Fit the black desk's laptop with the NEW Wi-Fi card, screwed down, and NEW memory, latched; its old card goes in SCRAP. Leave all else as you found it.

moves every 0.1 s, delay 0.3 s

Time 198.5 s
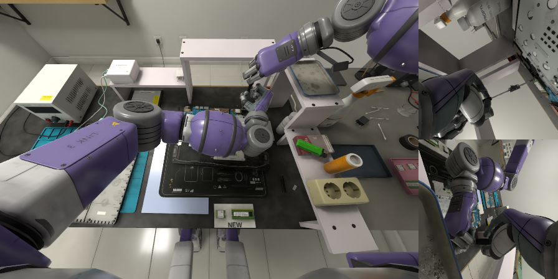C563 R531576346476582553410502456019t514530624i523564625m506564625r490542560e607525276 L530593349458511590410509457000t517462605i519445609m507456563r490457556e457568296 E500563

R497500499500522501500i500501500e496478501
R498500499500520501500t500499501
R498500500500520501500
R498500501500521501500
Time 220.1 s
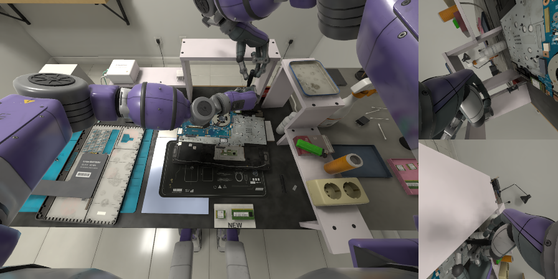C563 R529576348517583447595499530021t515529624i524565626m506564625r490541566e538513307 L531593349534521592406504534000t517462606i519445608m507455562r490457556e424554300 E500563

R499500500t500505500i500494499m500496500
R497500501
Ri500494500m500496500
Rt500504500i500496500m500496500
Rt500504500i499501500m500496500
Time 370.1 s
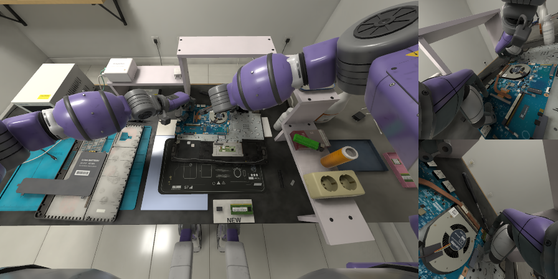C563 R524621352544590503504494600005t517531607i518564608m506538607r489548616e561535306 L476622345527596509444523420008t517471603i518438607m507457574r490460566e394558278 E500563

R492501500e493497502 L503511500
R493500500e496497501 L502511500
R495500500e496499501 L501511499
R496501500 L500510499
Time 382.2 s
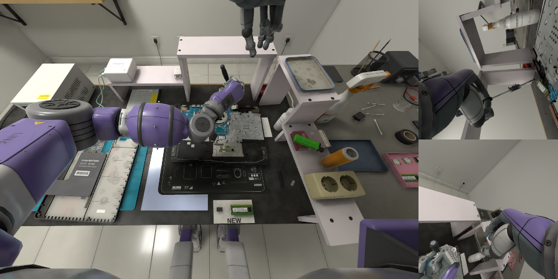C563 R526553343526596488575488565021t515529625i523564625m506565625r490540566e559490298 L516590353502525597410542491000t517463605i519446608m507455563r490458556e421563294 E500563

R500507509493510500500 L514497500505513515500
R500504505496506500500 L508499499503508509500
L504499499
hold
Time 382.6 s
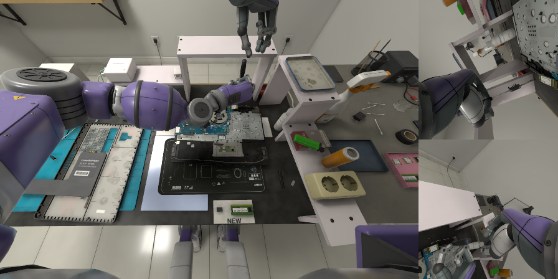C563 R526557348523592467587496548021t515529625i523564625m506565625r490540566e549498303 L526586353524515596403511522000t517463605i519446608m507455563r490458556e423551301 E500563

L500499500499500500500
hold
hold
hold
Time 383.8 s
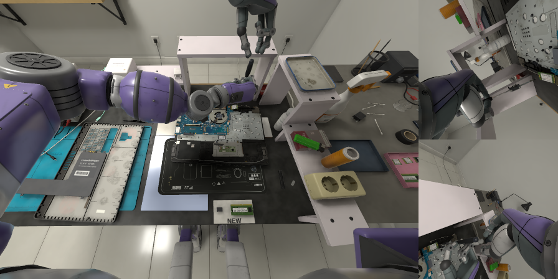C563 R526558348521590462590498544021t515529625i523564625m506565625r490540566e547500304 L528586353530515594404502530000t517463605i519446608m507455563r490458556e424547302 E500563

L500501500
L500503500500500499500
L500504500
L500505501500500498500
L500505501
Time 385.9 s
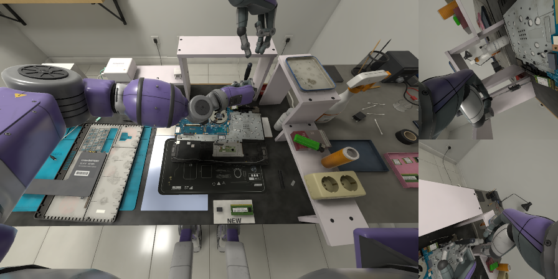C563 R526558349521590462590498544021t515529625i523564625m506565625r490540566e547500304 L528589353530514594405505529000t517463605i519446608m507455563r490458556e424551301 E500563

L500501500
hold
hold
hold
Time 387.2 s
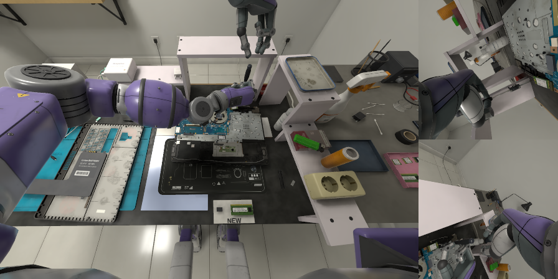C563 R526558349521590462590498544021t515529625i523564625m506565625r490540566e547500304 L529590353530514594405505530000t518463605i519446608m507455563r490457556e424551301 E500563

hold
L500500500
hold
hold
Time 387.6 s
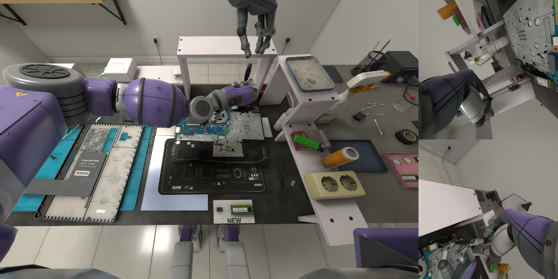C563 R526558349521590462590498544021t515529625i523564625m506565625r490540566e547500304 L528589353530514594405505529000t518463605i519446608m507455563r490457556e424551301 E500563

hold
hold
hold
hold
L499500500
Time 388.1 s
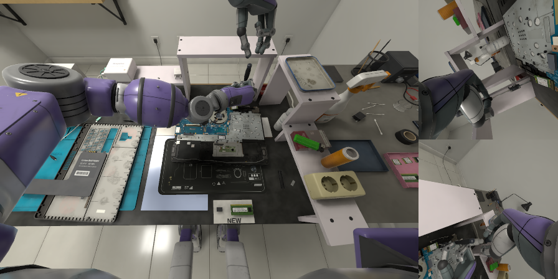C563 R526558349521590462590498544021t515529625i523564625m506565625r490540566e547500304 L528589353530514594405505530000t518463605i519446608m507455563r490457556e424551301 E500563

hold
L499500500
hold
hold
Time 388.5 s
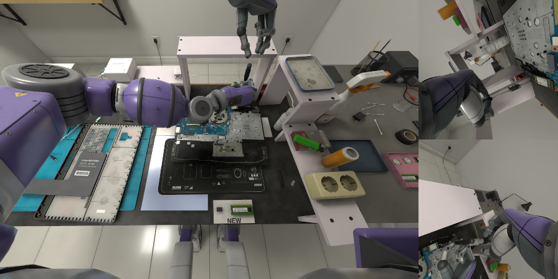C563 R526558349521590462590498544021t515529625i523564625m506565625r490540566e547500304 L528589353530514594405505529000t518463605i519446608m507455563r490457556e424551301 E500563

hold
hold
hold
hold
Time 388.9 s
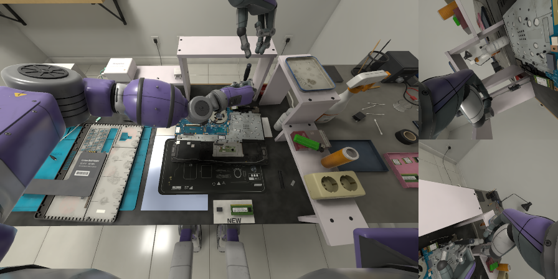C563 R526558349521590462590498544021t515529625i523564625m506565625r490540566e547500304 L528589353530514594405505530000t518463605i519446608m507455563r490457556e424551301 E500563

hold
hold
L500501500
hold
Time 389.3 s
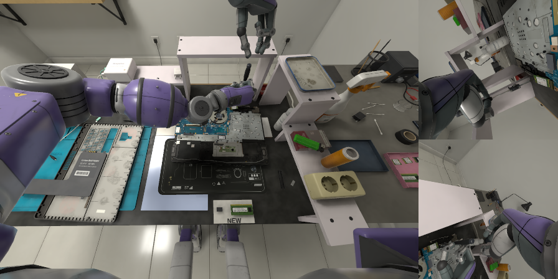C563 R526558349521590462590498544021t515529625i523564625m506565625r490540566e547500304 L528589353530514594405505530000t518463605i519446608m507455563r490457556e424551301 E500563

L500501499
L500501500i508527474
L500501500
hold
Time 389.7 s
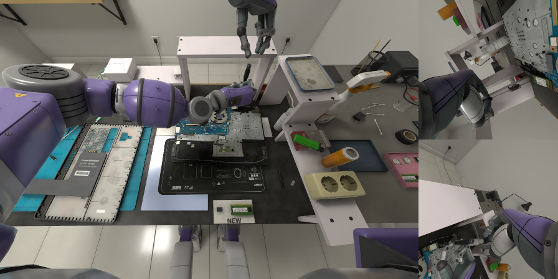C563 R526558349521590462590498544021t515529625i523564625m506565625r490540566e547500304 L528590353530514594405505530000t518463605i519446608m507455563r490457556e424551301 E500563

hold
hold
hold
hold
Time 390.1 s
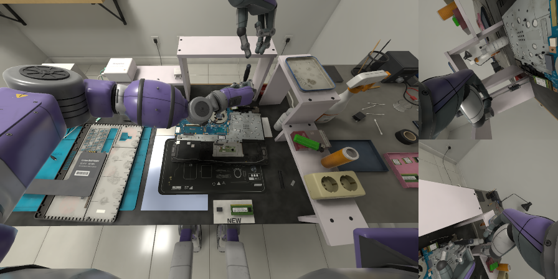C563 R526558349521590462590498544021t515529625i523564625m506565625r490540566e547500304 L528590353530514594405505530000t518463605i519446608m507455563r490457556e424551301 E500563

hold
hold
L500501500
hold
L500501500
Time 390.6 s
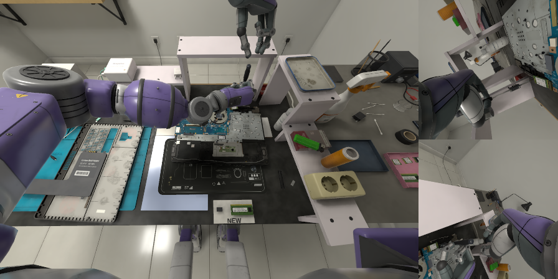C563 R526558349521590462590498544021t515529625i523564625m506565625r490540566e547500304 L528590353530514594405505530000t518463605i519446608m507455563r490457556e424551301 E500563

L500501500
L500502500
L501502500
L501502500
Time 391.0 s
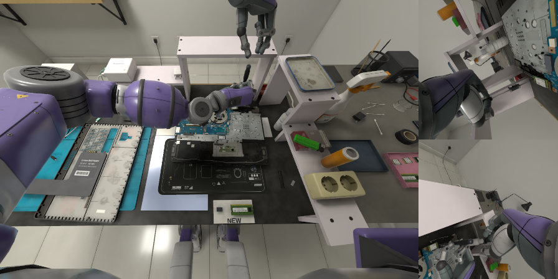C563 R526558349521590462590498544021t515529625i523564625m506565625r490540566e547500304 L528590353530514594405505530000t518463605i519446608m507455563r490457556e424552301 E500563

hold
hold
hold
hold
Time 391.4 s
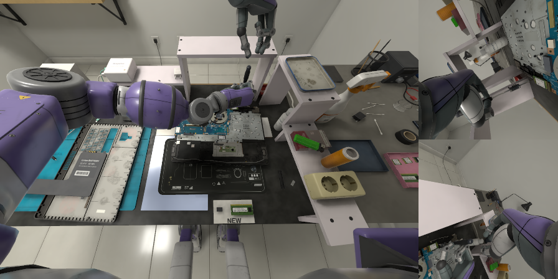C563 R526558349521590462590498544021t515529625i523564625m506565625r490540566e547500304 L528591353530514594405505530000t518463605i519446608m507455563r490457556e424552301 E500563

hold
hold
hold
hold
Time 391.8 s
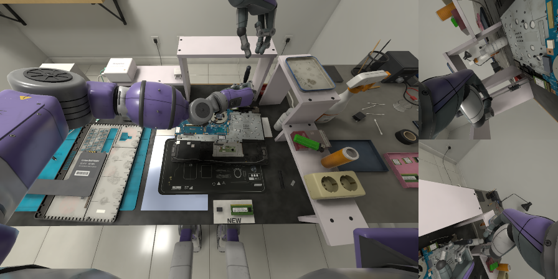C563 R526558349521590462590498544021t515529625i523564625m506565625r490540566e547500304 L528591353530514594405505530000t518463605i519446608m507455563r490457556e424552301 E500563

L499501500
hold
hold
L500501500
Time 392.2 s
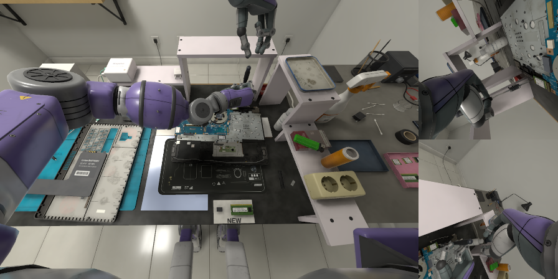C563 R526558349521590462590498544021t515529625i523564625m506565625r490540566e547500304 L528591353530514594405505530000t518463605i519446608m507455563r490457556e424552301 E500563

hold
L500501500
hold
L500501500
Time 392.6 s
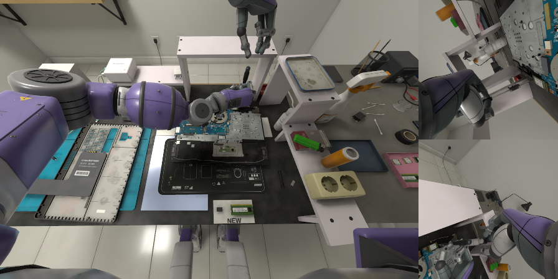C563 R526558349521590462590498544021t515529625i523564625m506565625r490540566e547500304 L528592353530514594405505529000t518463605i519446608m507455563r490457556e424553300 E500563

hold
hold
hold
hold
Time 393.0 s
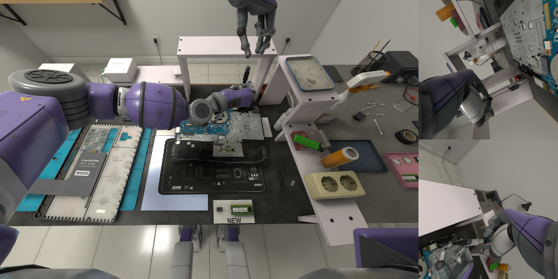C563 R526558349521590462590498544021t515529625i523564625m506565625r490540566e547500304 L528592353530514594405505529000t518463605i519446608m507455563r490457556e424553300 E500563

hold
R499500500499492498500
R497499500497481496500
R494499500495469494500
R493499500494459492500e508484493
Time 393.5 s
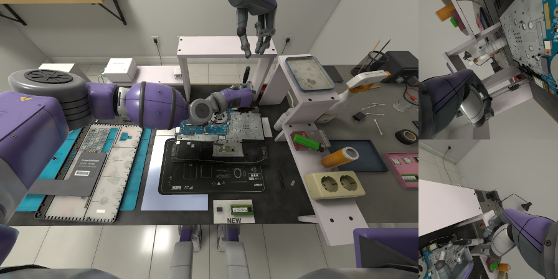C563 R526558349521590462590498544021t515529625i523564625m506565625r490540566e547500304 L528592353530514594405505530000t518463605i519446608m507455563r490457556e424553300 E500563

R494499499494453492500e515481491
R496500497495452493500e525482489
R498501496497452496500e536485487
R500502495498452498500e551497487
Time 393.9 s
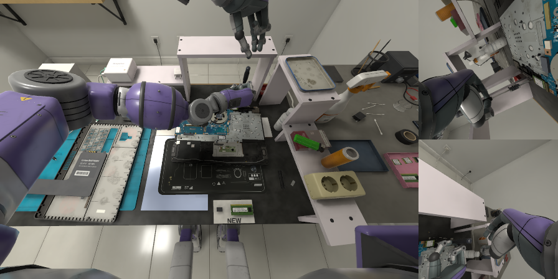C563 R525557349544585471562495578021t515529625i523564625m506565625r490540566e548496302 L528592353530514594405505530000t518463605i519446608m507455563r490457556e424553300 E500563

R501502494499452499500e559507485
R503503495498451499500e566518481
R504503496498451499500
R505503497499452499500
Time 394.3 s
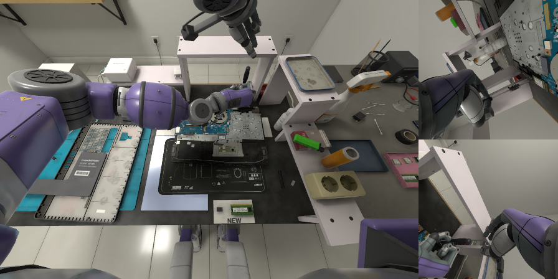C563 R524557349560580506493497600021t515529625i523564625m506565625r490540566e564490297 L528592353530514594405505530000t518463605i519446608m507455563r490457556e424553300 E500563

R505504497499454499500e552524468
R505505498498456499500e541520470
R505505500498463499500e526510477
R505503502498471500500
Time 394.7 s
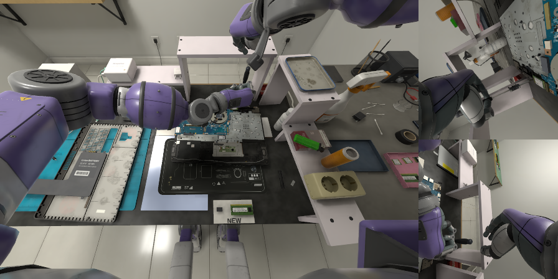C563 R525558348542579544427500569021t515529625i523564625m506565625r490540566e591498286 L528592353530514594405505530000t518463605i519446608m507455563r490457556e424553300 E500563

R504503502498475500500e509507492
R504502502499475500500e509520497
R504503502500473499500e508533502 Lt505475483i508527473
R504504502500471499500e504539507
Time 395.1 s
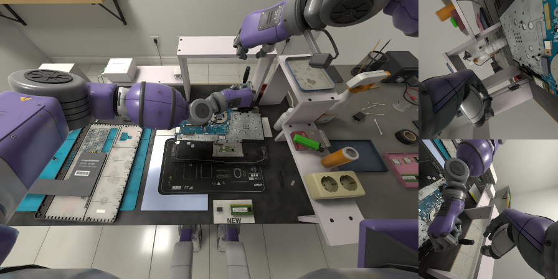C563 R525560348513580559402503518021t515529625i523564625m506565625r490540566e603503276 L528592353530514594405505530000t518463605i519446608m507455563r490457556e424553300 E500563

R503504502499469499500e497534511
R503505502499464499500
R503505503499458498500
R502506505499455499500
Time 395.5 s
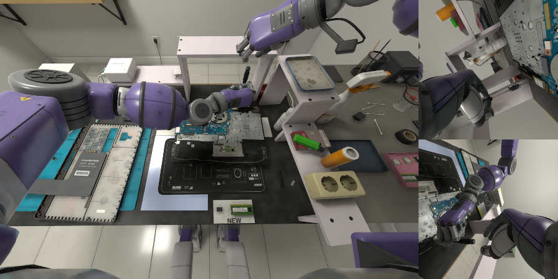C563 R526561349491580559402504479021t515529625i523564625m506565625r490540566e606515276 L528592353530514594405505530000t518463605i519446608m507455563r490457556e424553300 E500563

R501508505499456499500e460505536
R501509505499457498500
R501509505499460497500
R500512503499469497500
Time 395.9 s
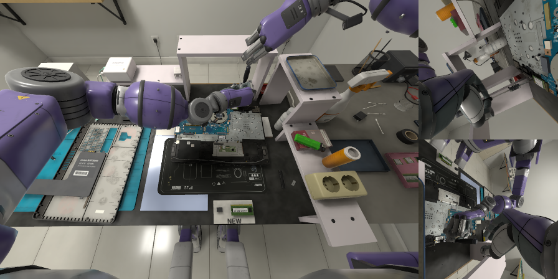C563 R526562349460582542431504428021t515529625i523564625m506565625r490540566e598523287 L528591352530514594405505529000t518463605i519446608m507455563r490457556e424552301 E500563

R500514502500482498500
R501517502501492498500
R501518502
R500515501
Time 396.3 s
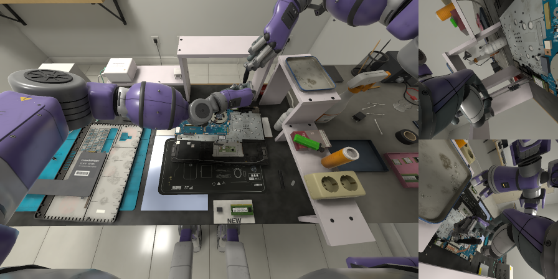C563 R526567350445582513482503402021t515529625i523564625m506565625r490540566e578526301 L528592353530514594405505529000t518463605i519446608m507455563r490457556e424553300 E500563

R501511501500500499500
R501507501e498499501
R500503500
hold
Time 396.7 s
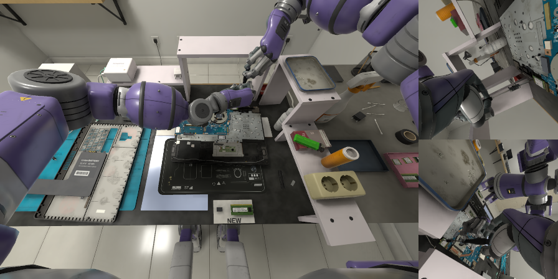C563 R526574350445583509489504401021t515529625i523564625m506565625r490540566e574529302 L528591353530514594405505529000t518463605i519446608m507455563r490457556e424553300 E500563

hold
hold
R502500503499500501500
R503500505497500502500
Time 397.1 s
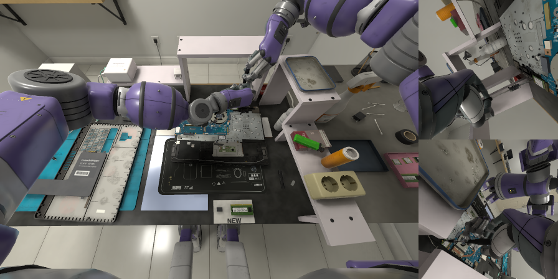C563 R527576350445583509489504401021t515529625i523564625m506565625r490540566e574529302 L528592353530514594405505530000t518463605i519446608m507455563r490457556e424553300 E500563

hold
hold
hold
Rt500504500i500497500m500497500
